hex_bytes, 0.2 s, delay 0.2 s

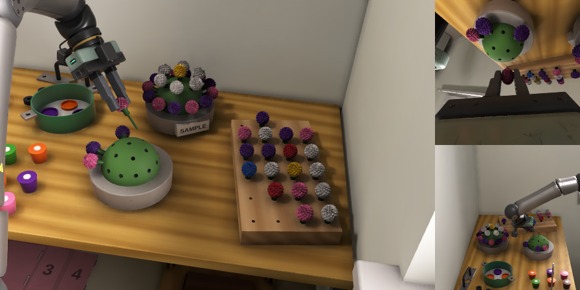R -177 562 834, 49 73 -47, 51 20 84, 24. Camera 736, 3 62 78, 100 -4 0

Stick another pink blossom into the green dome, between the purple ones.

9D87DE80F8046CE920D1B
